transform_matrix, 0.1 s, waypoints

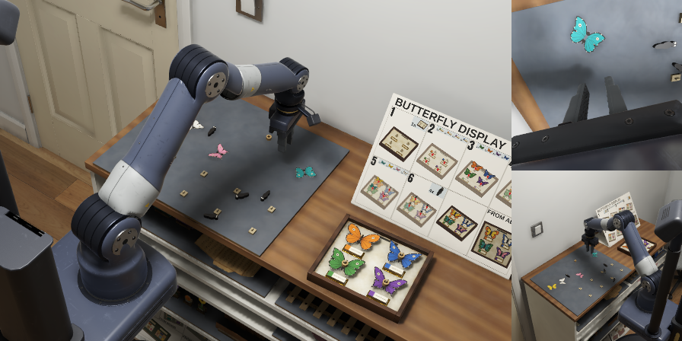R 613 -98 87, 0 0 -100, -99 -11 0, 26. Base. Camera -619 -777 1443, 59 37 -72, 55 -83 3
matrix: 0.109 -0.994 0.000 0.613 -0.994 -0.109 0.000 -0.098 0.000 0.000 -1.000 0.087; gripper: 0.026
base: 0.000 0.000 0.000

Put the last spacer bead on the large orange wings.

matrix: 0.055 -0.998 0.002 0.654 -0.998 -0.055 -0.004 -0.039 0.004 -0.001 -1.000 0.078
